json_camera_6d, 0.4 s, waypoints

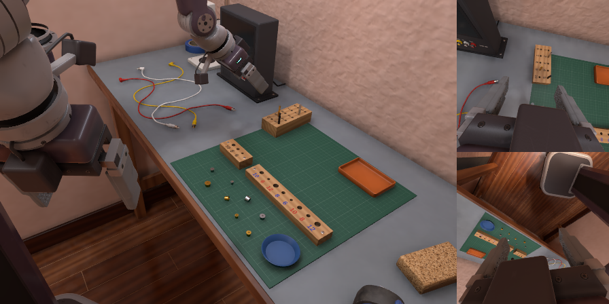R -163 47 395, 4 60 80, -100 -2 6, 94. L 56 -185 871, 54 40 74, 54 51 -67, 87. Camera 549, 1 -79 -61
{"right": {"position": [-0.163, 0.047, 0.395], "rotation": [-0.049, 0.800, -0.599, -0.998, -0.016, 0.060], "gripper": 0.094}, "left": {"position": [0.056, -0.185, 0.871], "rotation": [0.646, -0.761, -0.061, 0.539, 0.511, -0.669], "gripper": 0.087}}

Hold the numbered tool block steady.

{"right": {"position": [-0.163, 0.047, 0.395], "rotation": [-0.048, 0.800, -0.598, -0.998, -0.015, 0.060], "gripper": 0.094}, "left": {"position": [0.107, -0.121, 0.908], "rotation": [0.658, -0.753, 0.025, 0.599, 0.503, -0.623], "gripper": 0.087}}
